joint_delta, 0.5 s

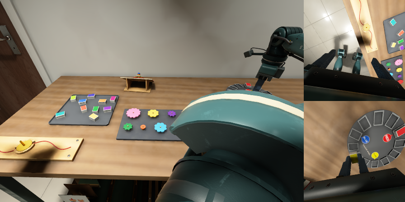R joints 79 133 -80 78 -82 94 -50, 15 -720 83, 2 2 -100, -7 -100 -2, 21. L joints 122 10 -98 74 -59 97 -117, 462 4 225, 0 0 -100, 0 -100 0, 110. Torso joints 252. Base. Head -54 37. Camera 81 -70 394, 47 -65 -60, -81 -59 0

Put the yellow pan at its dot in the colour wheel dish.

R524439449238476479364496 L500500500499500501499500 B500500500
